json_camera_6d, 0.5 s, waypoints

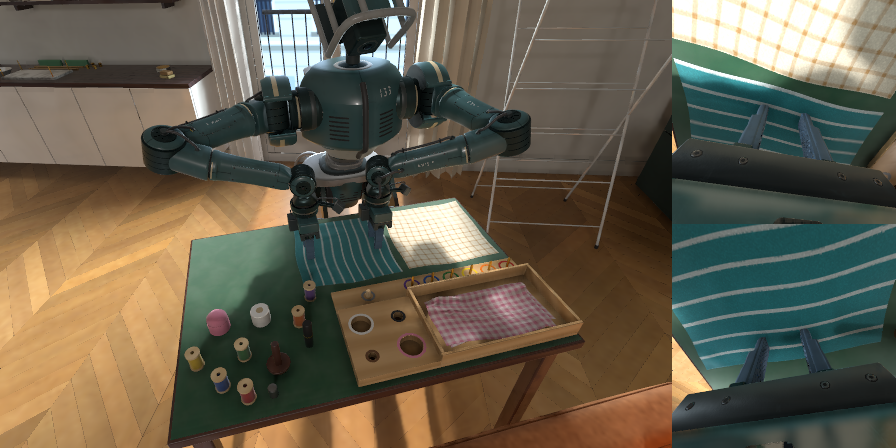R -72 65 991, 3 80 61, 23 58 -78, 42. L 107 39 1019, 2 80 60, 23 58 -78, 41. Base. Camera 666, -3 -80 -61
{"right": {"position": [-0.072, 0.065, 0.991], "rotation": [0.972, -0.162, 0.169, 0.232, 0.584, -0.778], "gripper": 0.042}, "left": {"position": [0.107, 0.039, 1.019], "rotation": [0.972, -0.159, 0.170, 0.232, 0.582, -0.780], "gripper": 0.041}, "base": [0.000, 0.000, 0.000]}

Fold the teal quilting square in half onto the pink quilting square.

{"right": {"position": [-0.072, 0.070, 0.995], "rotation": [0.972, -0.162, 0.168, 0.232, 0.584, -0.778], "gripper": 0.037}, "left": {"position": [0.107, 0.044, 1.023], "rotation": [0.972, -0.159, 0.171, 0.232, 0.582, -0.780], "gripper": 0.036}, "base": [0.000, 0.000, 0.000]}
